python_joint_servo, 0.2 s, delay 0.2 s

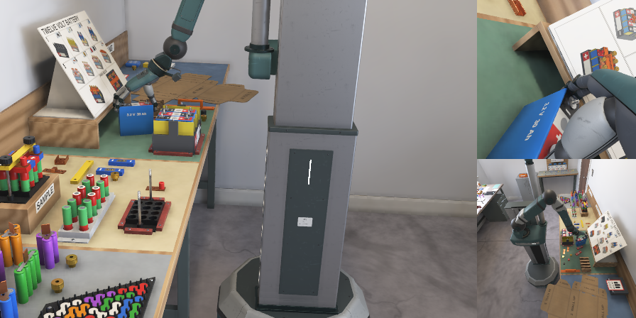R joints -97 49 111 -20 -18, -9 559 905, 17 10 -98, -36 93 4, 96, tips 16 -9 123, 21 114 118, 4 112 122. Torso joints 746. Base. Camera -1712 193 1431, 93 2 -37, 3 -100 4
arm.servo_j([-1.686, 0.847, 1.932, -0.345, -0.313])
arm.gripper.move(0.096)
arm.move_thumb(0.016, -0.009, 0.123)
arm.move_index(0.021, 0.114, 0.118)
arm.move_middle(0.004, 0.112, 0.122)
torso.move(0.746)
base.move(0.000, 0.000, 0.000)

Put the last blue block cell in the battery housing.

arm.servo_j([-1.686, 0.820, 1.944, -0.330, -0.313])
arm.gripper.move(0.090)
arm.move_thumb(0.016, 0.035, 0.123)
arm.move_index(0.020, 0.084, 0.125)
arm.move_middle(0.004, 0.092, 0.124)
